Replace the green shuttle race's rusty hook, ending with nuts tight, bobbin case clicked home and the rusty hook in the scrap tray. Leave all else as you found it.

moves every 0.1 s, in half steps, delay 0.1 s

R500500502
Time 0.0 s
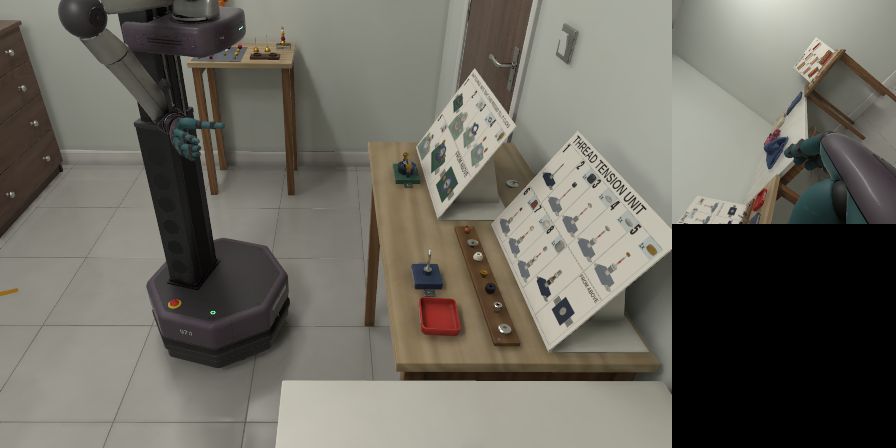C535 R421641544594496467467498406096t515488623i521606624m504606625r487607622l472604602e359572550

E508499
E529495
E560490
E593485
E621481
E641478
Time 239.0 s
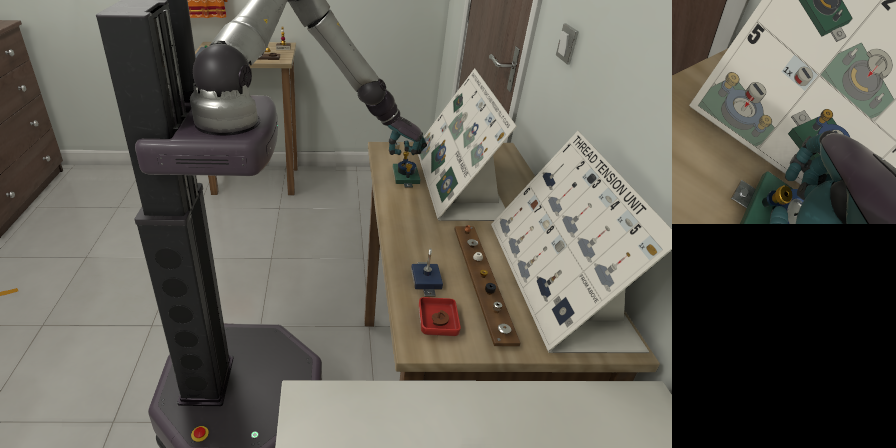C535 R554679590500600501600500501016t517525606i517569608m506544573r490540564l479540556e472558581

Rr500500502
Rl500500502
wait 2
R489500498l501500501
R481502497498500498500
R478500490
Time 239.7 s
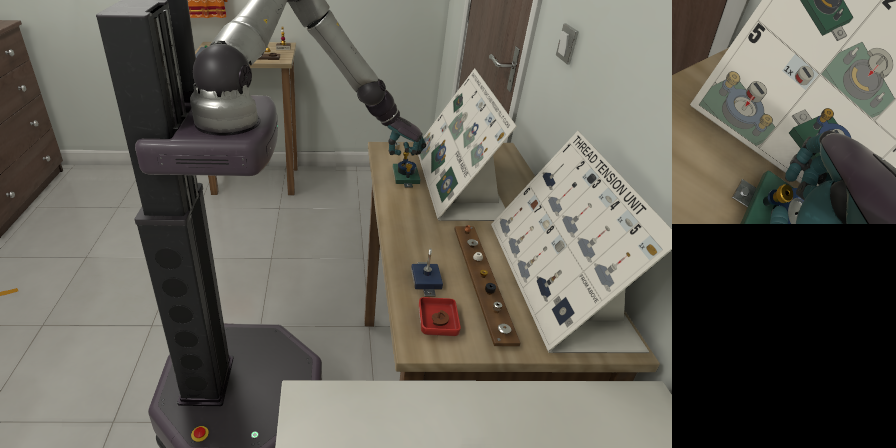C535 R553679590500600500600500501015t517526606i517569608m506544574r490540566l479539560e471558582

R478500482
R479496475
R474496480
R470494491
R468494502i501497499
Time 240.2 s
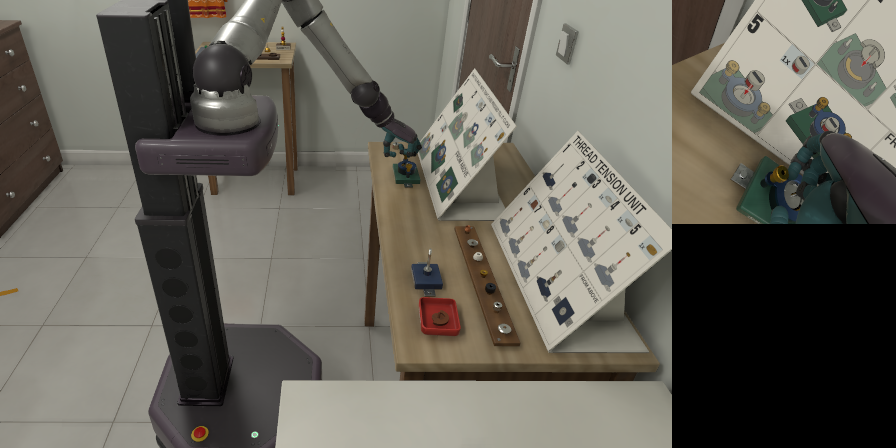C535 R548679586500600500600500501016t517526606i517570608m506544574r490540566l479539560e466558583

R472494515
R480494524
R490496532i500498500
R501500536
R512506532
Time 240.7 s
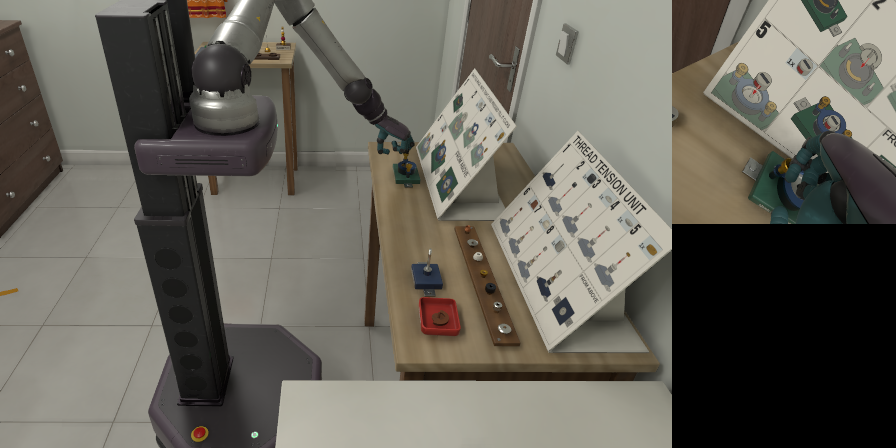C535 R545678591501600500600499500014t517526606i517566607m506544574r490540566l479539560e462558584

R520508521500500502500i500501501
R528506507
R529504493i500501500
R523502481i500501500
R515500473
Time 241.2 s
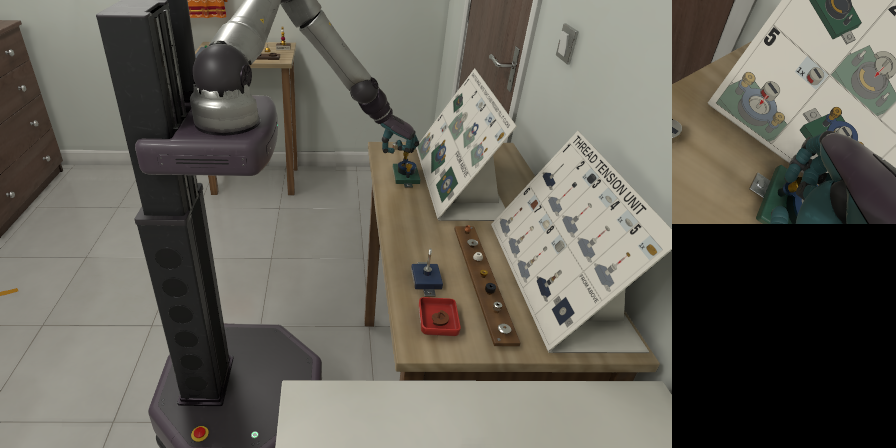C535 R549680593500600500600500500015t517526606i517567608m506544574r490540566l479539560e466559584

R506498468
R495498464i499501500
R484496468
R473494477
R470492491i500498500
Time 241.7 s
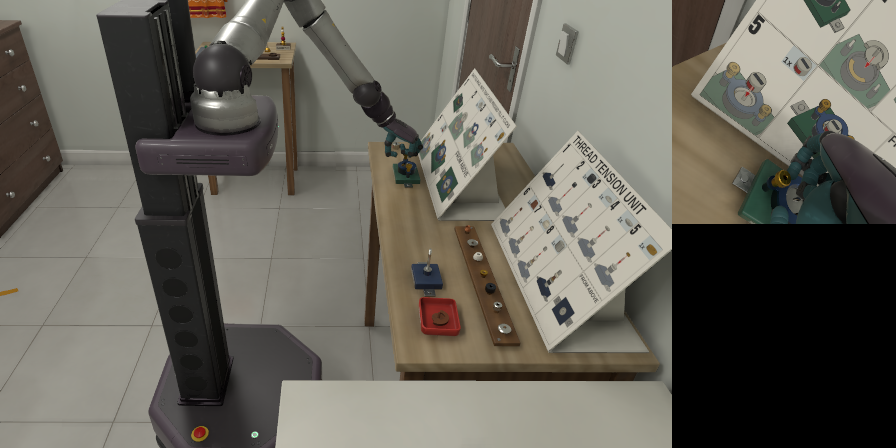C535 R549679587500600500600500500017t517526606i517571608m506544574r490540566l479539560e468558583

R468494504i500497499
R472494513
R478496524i500497499
R489498530i500497500
R501502536
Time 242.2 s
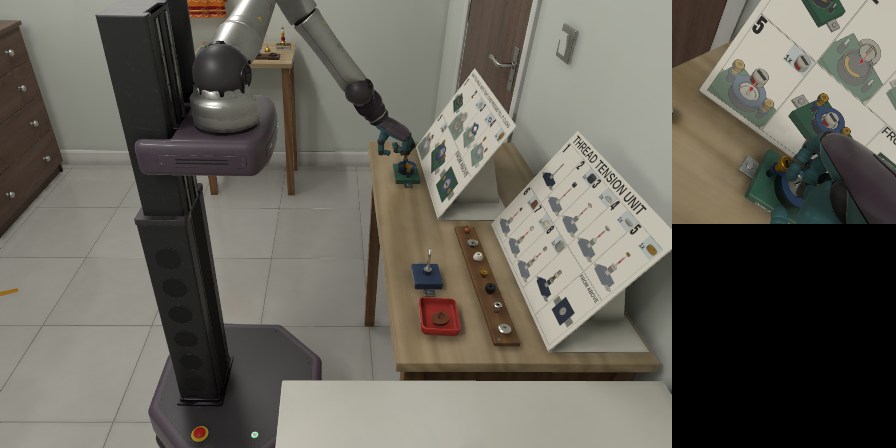C535 R545678589500600500600500500015t517526606i517567607m506544574r490540566l479539560e463557584

R512506532i500500501
R521508523
R528508507i499502501
R529504493
R523502480i500502500
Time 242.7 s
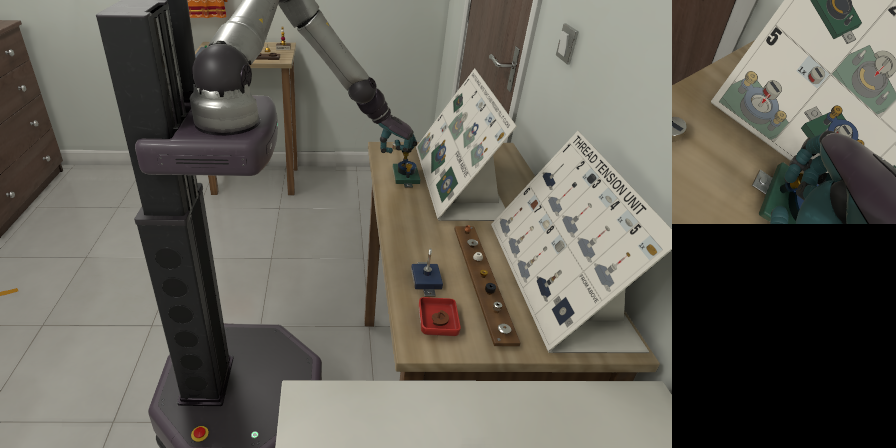C535 R549680593500600500600500500015t517526606i517568608m506544574r490540566l479539560e466559584

R515500473
R506498466
R496498466
R484496468
R476494478
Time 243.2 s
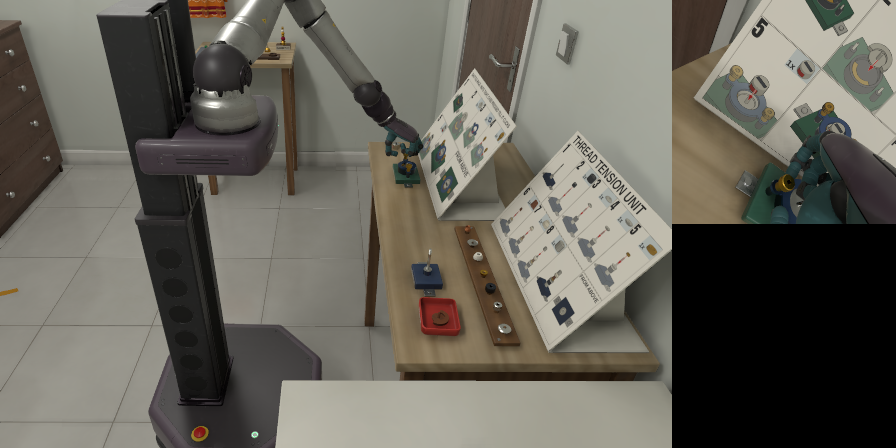C535 R550680588500600500600500500017t517526606i517571608m506544574r490540566l479539560e469558583

R470494491i500497499
R468492502
R472494513i500496499
R478494524
R490498532
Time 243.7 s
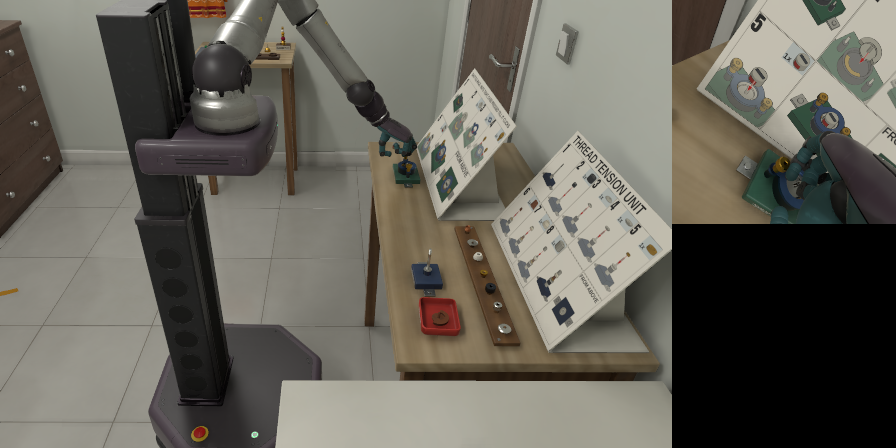C535 R545679587500600500600500500015t517526606i517568607m506544574r490540566l479539560e464557584

R499502537
R512506532
R520508521
R528508507i499501501
R528504495i500502501
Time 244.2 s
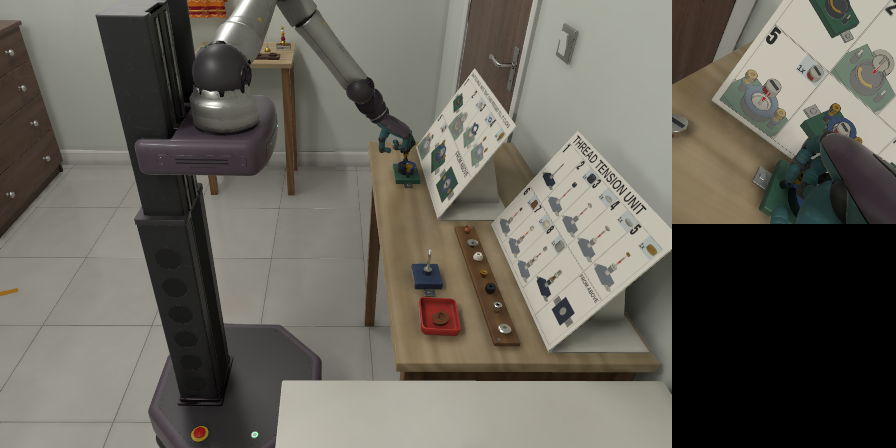C535 R547679593500600500600500500015t517526606i517567607m506544574r490540566l479539560e464558584

R523502481
R515500473i500501500
R506498468
R496498466
R484496468
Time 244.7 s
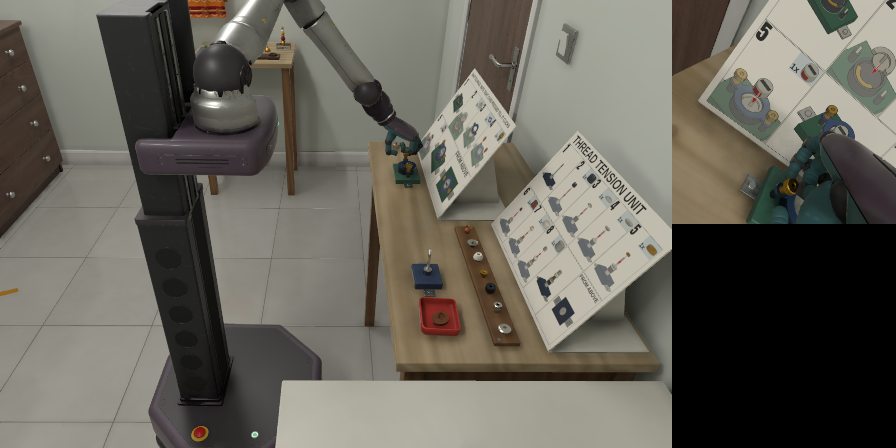C535 R551680589500600500600500501016t517526606i517570608m506544574r490540566l479539560e469558583

R475494476
R468494492
R468494504i500497499
R472494515
R480494524
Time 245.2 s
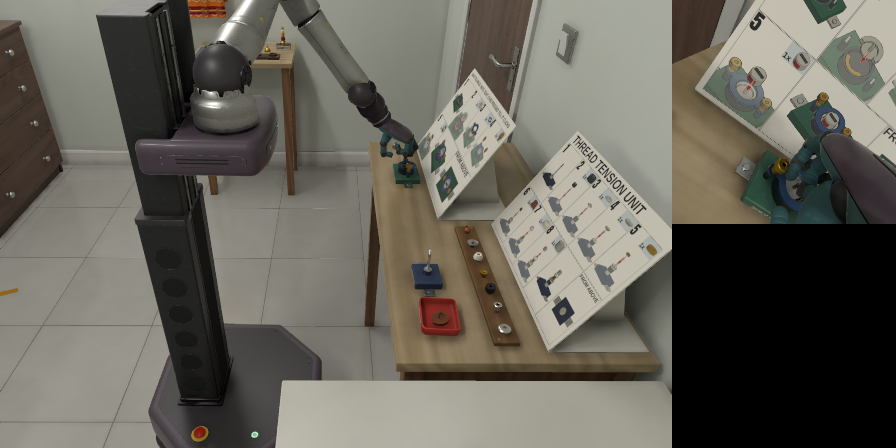C535 R546679587500600500600500500016t517526606i517569608m506544574r490540566l479539560e466557583

R490496532i500498499
R499500537
R512506532
R520508521i500501501
R528506507i499501501
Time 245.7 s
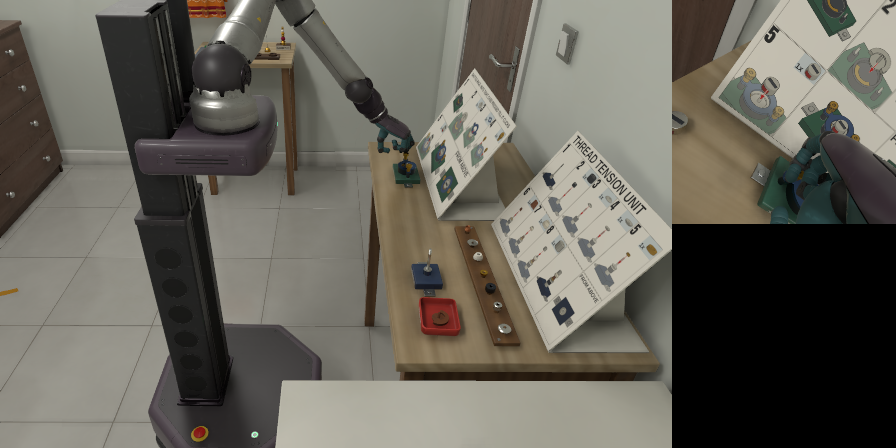C535 R546679593500600500600500500015t517526606i517567607m506544574r490540566l479539560e464559584

R527504493i499501501
R523502481i500501501
R518500474
R520496476
R523492481
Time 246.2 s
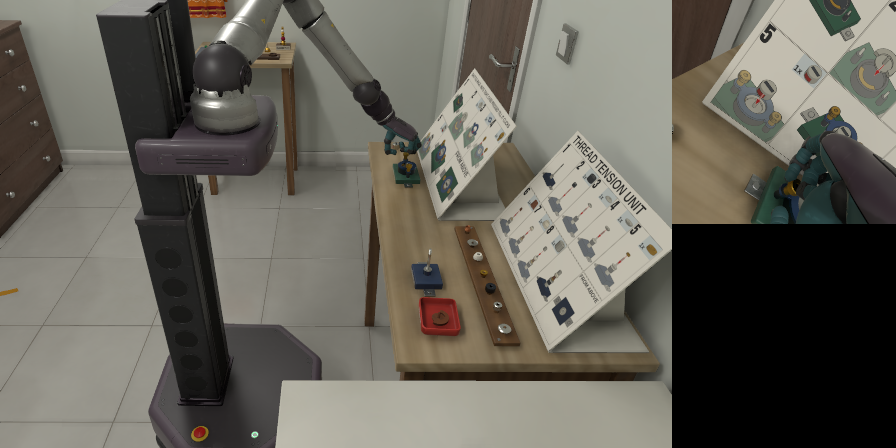C535 R551680591500600500600500501016t517526606i517569608m506544574r490540566l479539560e469559583

R516492489
R509494496
hold
hold
hold
R490500500
